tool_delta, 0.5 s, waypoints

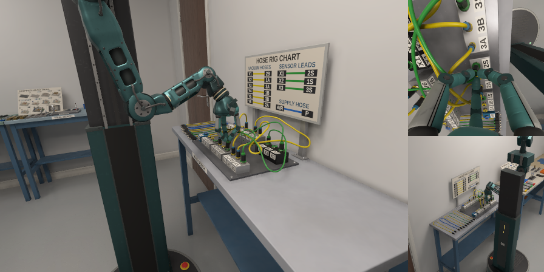R 76 254 780, 2 100 1, -93 2 36, 6, tips 0 -12 153, 10 6 152, -10 6 152. Base. Camera 1230, -2 30 95, 100 6 0

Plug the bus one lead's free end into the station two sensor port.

R500500505499501500501t500520488i477486483m524486482 B500500500
